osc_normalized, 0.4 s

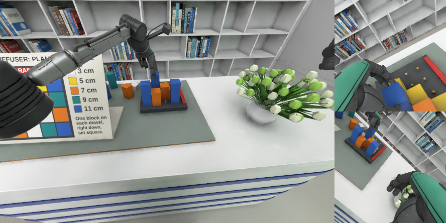R 369 -231 334, -1 -1 -100, 98 21 -1, 63, tips 15 8 125, 24 86 126, 6 85 125, -10 40 66, -21 39 59. L 786 59 146, 1 -20 -98, -99 -12 2, 35, tips 15 -21 124, 24 -71 125, 6 -71 126, -10 -43 56, -22 -42 51. Base. Head 0 22. Camera 244 0 387, 75 0 -66, 0 -100 0

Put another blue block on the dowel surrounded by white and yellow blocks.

[0.000, 0.000, 0.000, 0.000, 0.000, 0.000, -0.31, 0.000, 0.000, 0.000, 0.000, 0.000, 0.000, 0.000, 0.000, 0.000, 0.000, 0.000, 0.000, 0.000, 0.000, 0.000, 0.000, 0.000, 0.005, 0.000, 0.000, 0.000, 0.18, -0.014, 0.129, 0.025, 0.006, -0.062, 0.013, -0.004, -0.070, 0.013, 0.000, 0.000, 0.000, 0.000, 0.000, 0.000, 0.000, 0.000, 0.000, 0.000, 0.000]
